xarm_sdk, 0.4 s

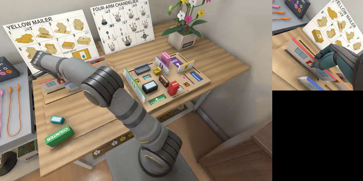R 611 260 97, 0 0 -100, 100 0 0, 5, tips 13 29 105, 17 46 106, 3 47 105. Base. Camera 5 124 612, 53 -29 -80, -48 -88 0
arm.set_servo_cartesian([611.1, 259.7, 97.2, 180.0, 0.1, 90.1])
arm.set_gripper_position(49)
arm.move_thumb(12.6, 29.5, 104.9)
arm.move_index(17.4, 46.4, 105.8)
arm.move_middle(3.0, 47.1, 105.2)
base.move(0.0, 0.0, 0.0)

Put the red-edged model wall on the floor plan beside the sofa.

arm.set_servo_cartesian([606.6, 230.1, 189.8, 180.0, 0.1, 90.1])
arm.set_gripper_position(0)
arm.move_thumb(13.7, 35.2, 103.0)
arm.move_index(17.1, 42.1, 104.4)
arm.move_middle(3.2, 46.2, 104.9)
